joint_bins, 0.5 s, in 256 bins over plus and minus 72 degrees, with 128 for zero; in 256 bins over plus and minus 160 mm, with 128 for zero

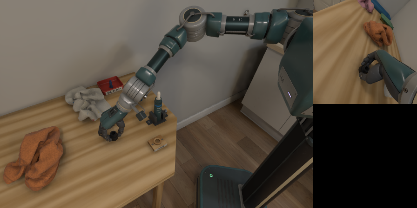R joints 85 11 -117 69 -114 31 -134, 646 84 818, 0 0 -100, 84 54 0, 24, tips 15 28 124, 23 66 125, 5 68 125, -10 40 60, -21 39 54. Torso joints 701. Base. Camera 435 525 1469, 8 -70 -71, -99 -15 4

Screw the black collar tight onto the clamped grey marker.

140 141 130 151 129 134 128 23 128 128 128 128 128 128 128 128 128 128 129 127 128 129 127 128 128 128 128
